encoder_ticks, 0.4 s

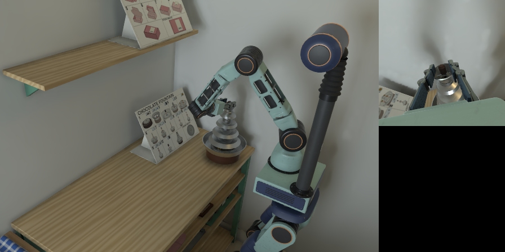R joints -21 32 -16 118 -68 79 148, 422 -216 1119, -10 -97 -22, -100 10 -1, 42. Torso joints 400. Base. Camera -223 1291 1897, 43 -75 -50, -85 -53 6
1809,2414,1868,3395,1277,2944,3735,42,400,0,0,2048

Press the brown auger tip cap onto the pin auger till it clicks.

1773,2364,1884,3368,1317,3006,3675,42,400,0,0,2048
